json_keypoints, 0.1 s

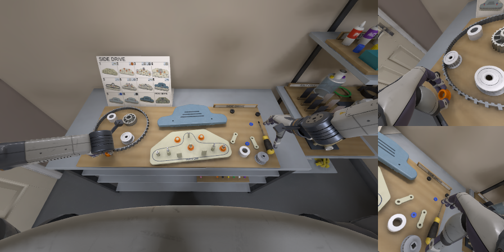R 448 -360 162, 0 0 -100, 100 0 0, 96, tips 15 -12 123, 21 106 124, 4 106 125, -13 107 122, -28 104 102. L 408 392 62, 1 0 -100, -37 -93 0, 19, tips 15 -29 124, 24 -62 125, 7 -63 125, -10 -40 57, -21 -41 51. Base. Head 0 54. Camera 122 0 676, 58 0 -81, 0 -100 0
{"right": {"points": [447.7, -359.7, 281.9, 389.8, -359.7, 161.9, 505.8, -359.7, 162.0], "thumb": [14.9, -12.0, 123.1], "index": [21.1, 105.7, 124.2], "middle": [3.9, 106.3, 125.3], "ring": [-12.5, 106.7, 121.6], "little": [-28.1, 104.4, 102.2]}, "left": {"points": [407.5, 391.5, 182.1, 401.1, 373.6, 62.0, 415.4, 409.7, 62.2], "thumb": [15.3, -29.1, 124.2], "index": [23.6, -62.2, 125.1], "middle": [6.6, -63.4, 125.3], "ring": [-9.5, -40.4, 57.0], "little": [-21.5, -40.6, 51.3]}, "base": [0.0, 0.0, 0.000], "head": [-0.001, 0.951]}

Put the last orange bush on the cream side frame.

{"right": {"points": [447.8, -359.9, 281.8, 389.9, -359.8, 161.8, 505.9, -359.9, 161.8]}, "left": {"points": [408.4, 364.0, 193.0, 402.8, 353.6, 73.0, 415.4, 374.3, 73.1], "thumb": [15.9, -39.3, 121.4], "index": [22.7, -57.1, 123.4], "middle": [6.4, -58.1, 123.3], "ring": [-10.1, -41.5, 56.4], "little": [-21.1, -40.7, 51.0]}, "base": [0.0, -0.1, 0.000], "head": [-0.003, 0.950]}
